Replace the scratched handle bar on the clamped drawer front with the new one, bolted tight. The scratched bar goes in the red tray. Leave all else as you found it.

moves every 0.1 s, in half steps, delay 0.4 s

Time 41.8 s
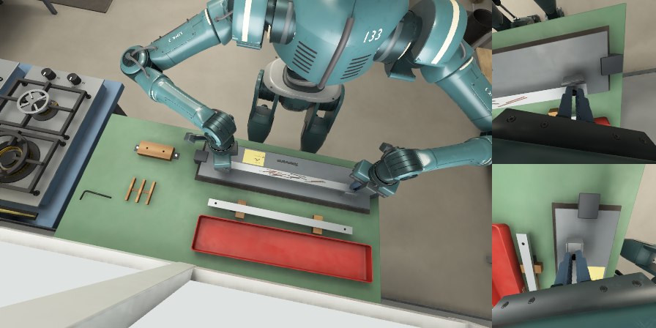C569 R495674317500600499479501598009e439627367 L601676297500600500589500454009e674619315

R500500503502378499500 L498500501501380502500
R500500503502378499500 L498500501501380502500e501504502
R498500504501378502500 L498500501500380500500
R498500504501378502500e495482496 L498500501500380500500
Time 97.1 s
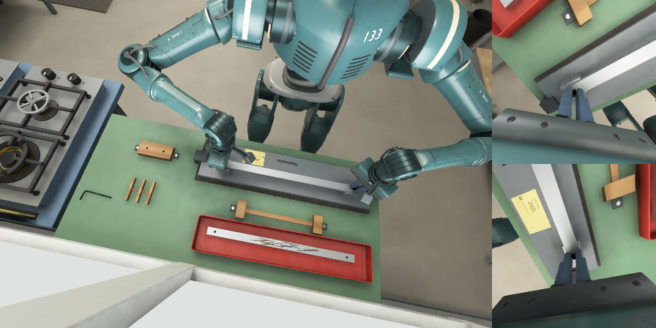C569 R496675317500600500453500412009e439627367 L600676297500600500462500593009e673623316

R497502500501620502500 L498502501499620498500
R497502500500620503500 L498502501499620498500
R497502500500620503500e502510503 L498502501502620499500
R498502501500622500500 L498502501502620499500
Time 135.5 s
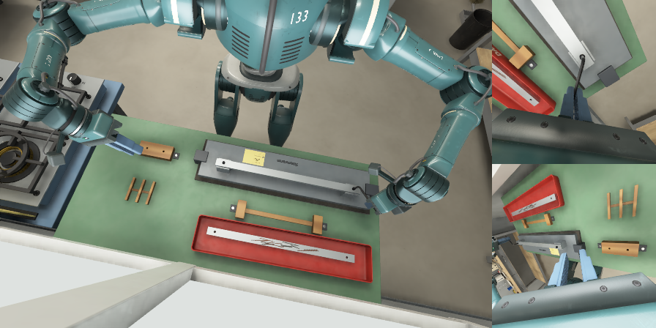C569 R442640310554584492417554512022e392612385 L608671283502600500587499549004e649611346

hold
hold
L500500500
L500498500
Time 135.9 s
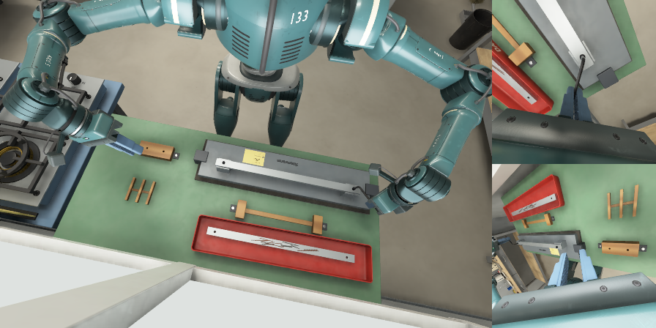C569 R442640310554584492417554512022e392612384 L608671283501600499586500551004e649611346

L498494501
L498492501
L500490500
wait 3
L496480500
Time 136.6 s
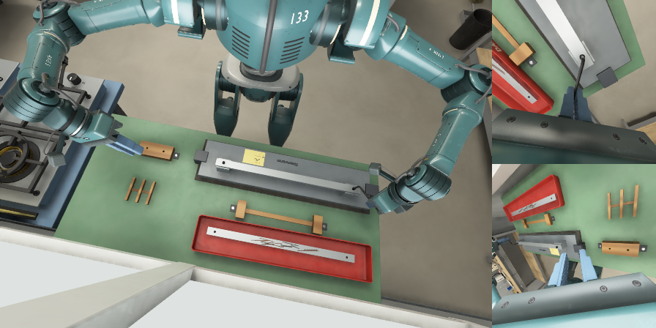C569 R442640310554584492417554512022e392612384 L608670283501600499586499551004e650610346

L488462503500492500500
L455466515500464500500
L421482525501438502500e483500470
L402492533501424502500
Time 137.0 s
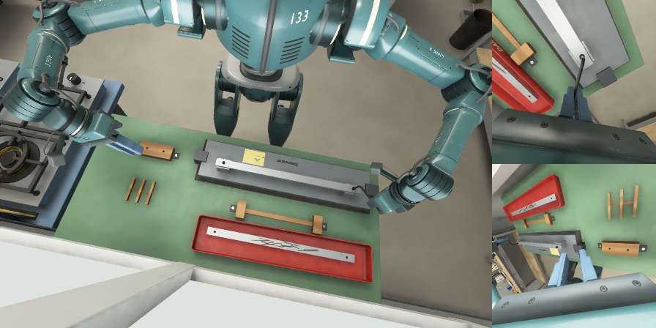C569 R442640310554584492417554512022e392612384 L608669283501600499586499551004e650610346

L398496533501420502500
L398500533501420502500
L399500532501420502500
L401498531501420502500
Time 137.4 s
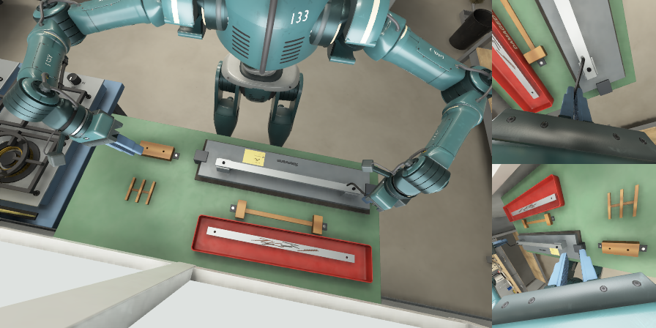C569 R442640310554584492417554512022e392612384 L596663287501600499566500575004e647610341

L399498532501418502500
L399498532501418502500
L398498533501418502500
L398498533502418499500
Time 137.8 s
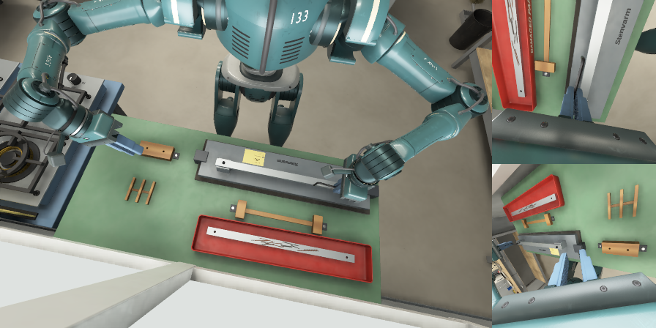C569 R442640310554584493417554512022e392612384 L574663294501600500513500599004e637615330

L399498532502420499500e417500449
L398498530500420500500e415488453
L399498532501420502500e411480458
L399498532503418501500e406488466
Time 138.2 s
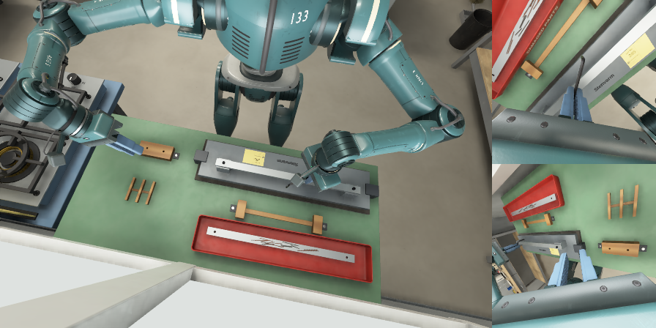C569 R442640310554584492417554512022e392612384 L552662301501600501454500589004e621620318

L398496533502418499500
L398496533502420499500e397498481
L400498534500420500500e400484486
L399498532500418500500e399488494
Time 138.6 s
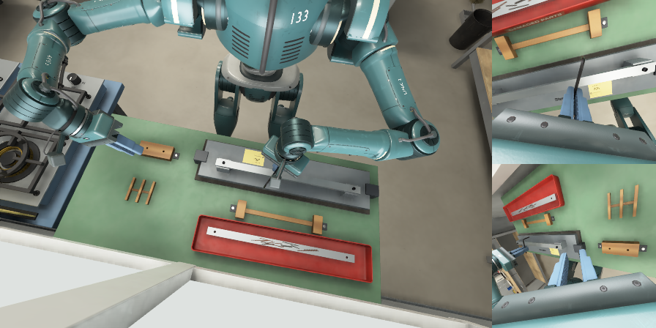C569 R442640310554584493417554512022e392612384 L530662308501600502412500548004e601617309

L396498531501418497500e400498503
L399498532502420499500
L404500531502422499500
L418510527502434499500
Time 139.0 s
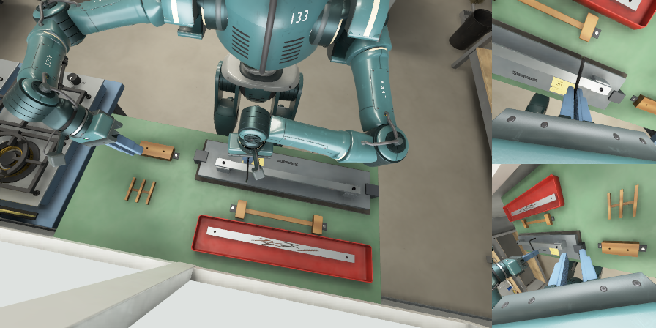C569 R442640310554584493417554512022e392612384 L508661315501600503400502490004e579615306

L437522520499450498500
L466530510500472500500
L491532504
L502520499
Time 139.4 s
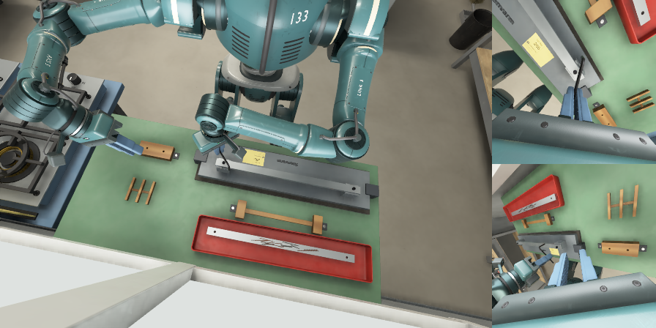C569 R442640310554584492417554512022e392612384 L487661322501600504422504437004e558616309

hold
L500500500
hold
hold
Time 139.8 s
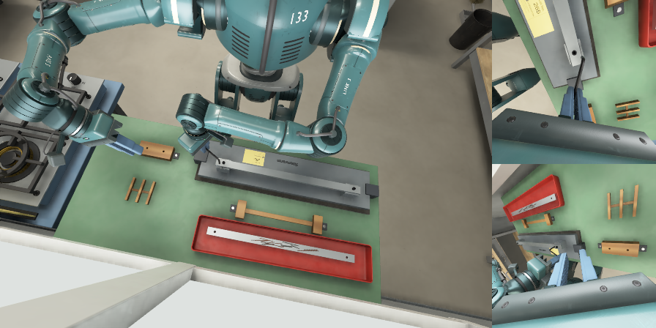C569 R442640310554584492417554512022e392612384 L481667324501600504434504425004e555619311

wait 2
L501500502
L503502505500498500500
L507504507
L507504507498498501500
L508502505499496503500
L508502505
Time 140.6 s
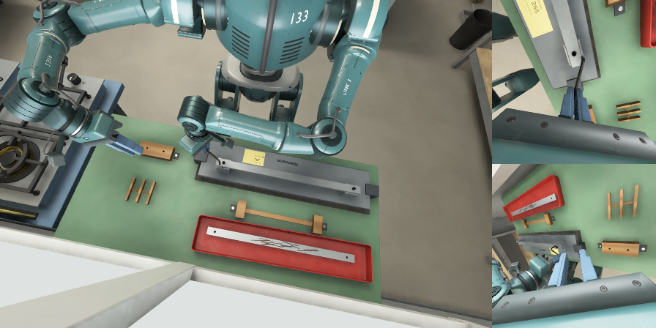C569 R442640310554584492417554512022e392612384 L481667324501600504434504425004e555619311

L506504506
L503506505
L502506503
L504506502500504500500
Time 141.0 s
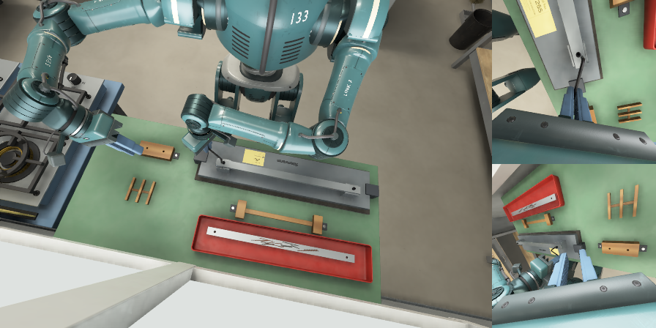C569 R442640310554584492417554512022e392612384 L482668326499600504436503423004e557620311

L505504504500508500500
L503504505500510500500
hold
L499502498500498500500
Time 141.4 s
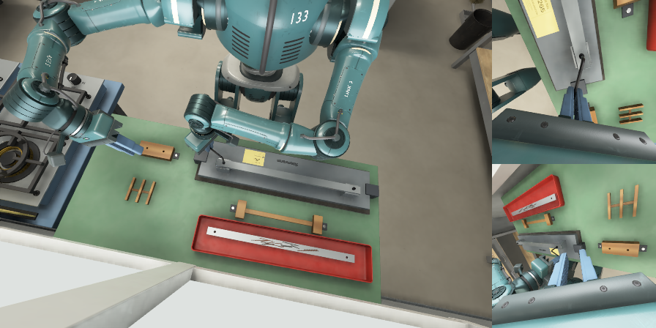C569 R442640310554584492417554512022e392612384 L483669326499600504436503423004e557621311

L498502497501492502500
L498502497501490502500
hold
L501502502500502500500
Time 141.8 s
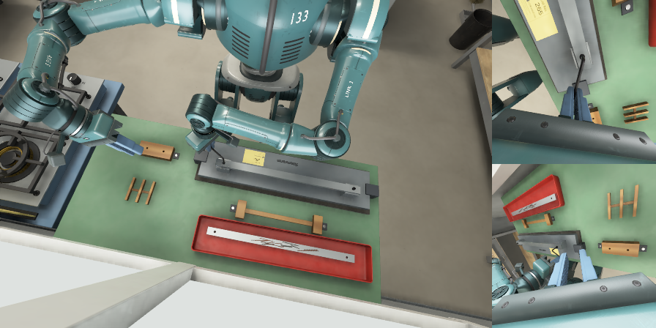C569 R442640310554584492417554512022e392612384 L484670327500600504432503427004e558621311

L502502503500508500500
L502504503502510499500
L501504502502504499500
L499506498500496500500
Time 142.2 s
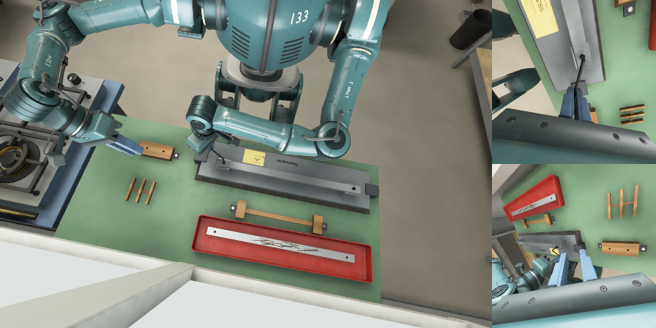C569 R442640310554584492417554512022e392612384 L483670327499600504435502424004e558621311

L500500500500498500500
hold
hold
L500500500500498500500
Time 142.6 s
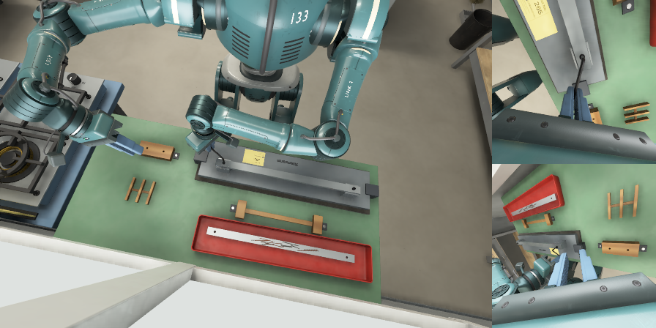C569 R442640310554584492417554512022e392612384 L484671327500600504432503427004e558621311

hold
hold
L500500500500494500500
L500502500500492500500
